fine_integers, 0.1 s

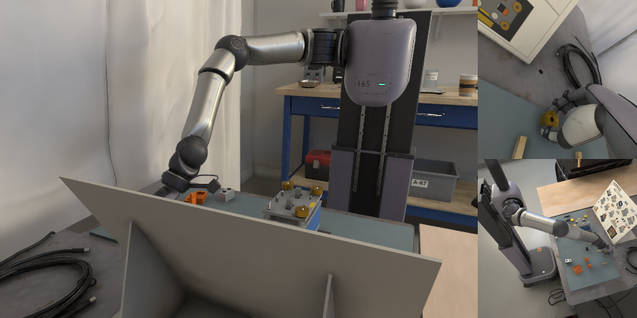R 603 -341 755, 0 0 -100, 92 -38 0, 18, tips 12 24 104, 20 55 105, 6 54 105, -8 34 49. Base. Camera 1099 101 1146, -85 -43 -31, -45 89 0
60336,-34077,75515,26085,17438,-14,1752,1242,2437,10432,1989,5497,10527,555,5401,10504,-803,3379,4905,0,0,0

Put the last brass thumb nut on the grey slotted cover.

60353,-34080,76896,26086,17433,-7,240,1436,4121,9848,1837,4534,10238,524,4643,10227,-804,3480,4736,1,-1,0
